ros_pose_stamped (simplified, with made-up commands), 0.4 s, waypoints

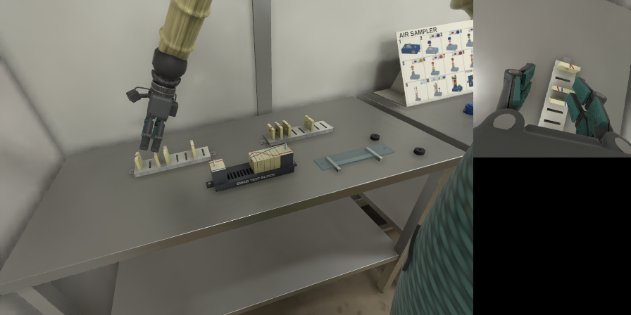R 844 -19 124, 26 39 -88, 82 -57 -1, 66. Base. Camera 232 259 457, 57 -59 -57, -76 -64 -10
pose: {position: {x: 0.8443, y: -0.0187, z: 0.1241}, orientation: {x: -0.859, y: -0.450, z: -0.214, w: 0.118}}
gripper: {position: 0.0662}
base: {forward: 0.0000, left: 0.0000, turn_left: 0.000}

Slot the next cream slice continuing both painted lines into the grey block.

pose: {position: {x: 0.9181, y: 0.0221, z: 0.0993}, orientation: {x: -0.858, y: -0.451, z: -0.217, w: 0.114}}
gripper: {position: 0.0655}
base: {forward: 0.0006, left: 0.0000, turn_left: 0.000}
